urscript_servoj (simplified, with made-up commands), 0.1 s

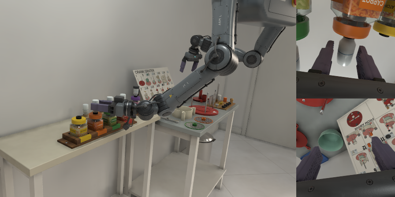R joints 17 0 -24 92 2 -93 22, 546 -85 1051, 28 0 -96, 0 100 0, 94. L joints -25 9 22 69 39 25 39, 238 664 950, 60 80 1, -80 60 0, 44. Torso joints 646. Base. Camera -638 964 1220, 82 -52 -24, -52 -85 7
right: servoj([0.2952, -0.0059, -0.4212, 1.6056, 0.0331, -1.6214, 0.3878])
right: rq_move(0)
left: servoj([-0.4416, 0.1619, 0.3891, 1.2036, 0.6739, 0.4299, 0.6826])
left: rq_move(134)
set_torso([0.646])
set_base([0.000, 0.000, 0.0000])

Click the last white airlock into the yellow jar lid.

right: servoj([0.2940, -0.0052, -0.4210, 1.6067, 0.0330, -1.6216, 0.3876])
left: servoj([-0.4545, 0.1507, 0.3850, 1.2165, 0.6781, 0.4308, 0.6793])
